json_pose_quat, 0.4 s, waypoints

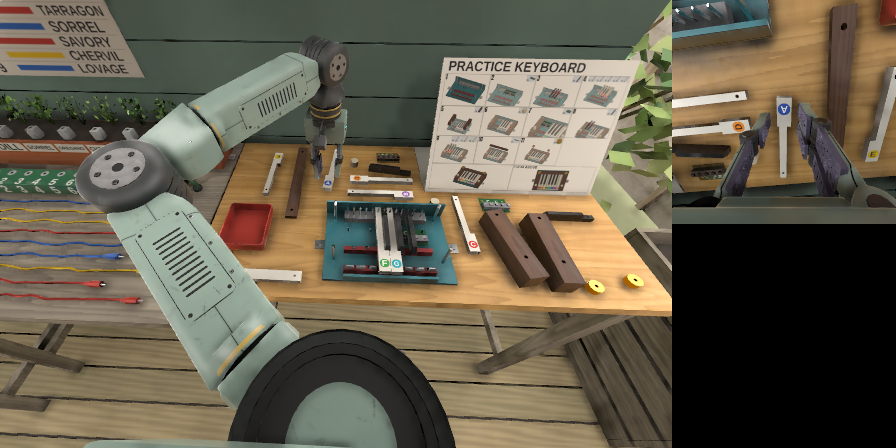R 755 45 58, 0 0 -100, 12 99 0, 35. Base. Camera 231 3 497, 62 3 -78, 4 -100 0
{"arm": {"position": [0.755, 0.045, 0.058], "rotation": [0.003, 0.060, 0.998, -0.001], "gripper": 0.035}, "base": [0.000, 0.000, 0.000]}

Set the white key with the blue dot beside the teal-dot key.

{"arm": {"position": [0.754, 0.044, 0.026]}}
